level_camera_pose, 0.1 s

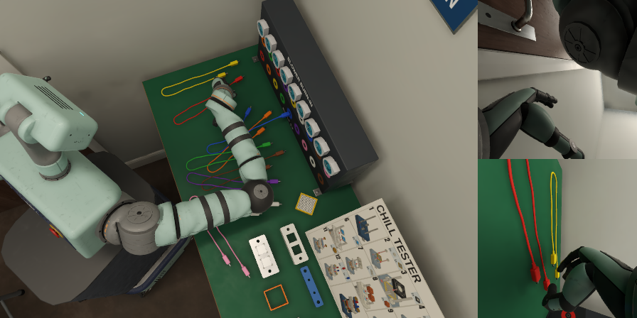R -32 1032 598, 50 77 40, -62 0 78, 15, tips 14 20 90, 14 58 92, 5 37 63. L -520 874 485, 69 -72 5, 62 55 -56, 81, tips 13 10 103, 18 -89 104, 3 -90 105. Base. Camera 1875, 0 95 31, 100 0 0
R492758400550577540438500578015t500500500i500500500m500500500 L370718371569428505562555444081t500500500i500500500m500500500 B500500500

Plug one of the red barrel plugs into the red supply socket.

R492758399t501500500
